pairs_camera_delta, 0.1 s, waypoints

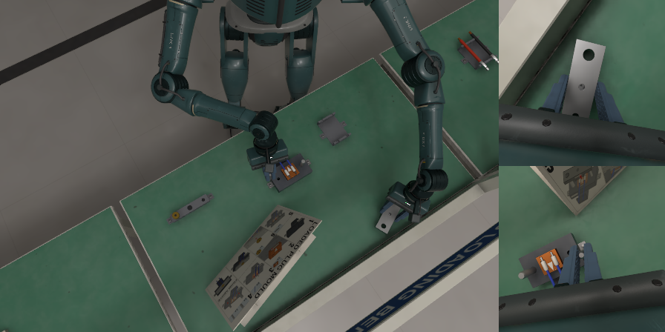R 64 30 1059, 12 65 75, -95 29 -10, 8. L 452 153 1101, -20 55 81, -84 -53 15, 41. Base. Camera 1117, 1 -29 -96

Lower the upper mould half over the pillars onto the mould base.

R: position x=+28 y=-5 z=+9 rotation rx=+0.0 ry=-0.4 rz=-1.4 grip=-8 | L: position x=+0 y=+0 z=+0 rotation rx=-0.1 ry=+0.1 rz=+0.0 grip=-10 | base forward=+0 left=+0 turn_left=+0.0
